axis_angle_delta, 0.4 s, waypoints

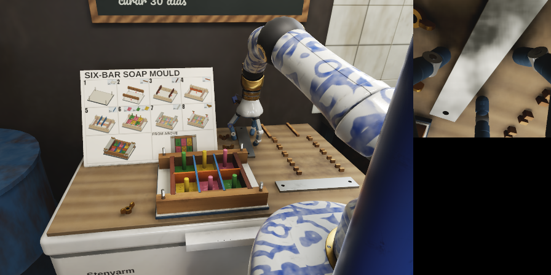R 670 43 882, 0 0 -100, -12 -99 0, 76, tips 0 -46 147, 39 23 147, -39 23 147. Base. Camera -184 301 1336, 88 -11 -46, -12 -99 1

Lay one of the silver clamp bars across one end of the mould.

position: 0.0 0.0 -1.0; rotation: -0.33 -0.62 0.71 0.5; gripper: 6.2; thumb: 0.0 0.8 -0.7; index: -0.6 -0.4 -0.7; middle: 0.7 -0.4 -0.7
base: 0.0 0.0 0.0
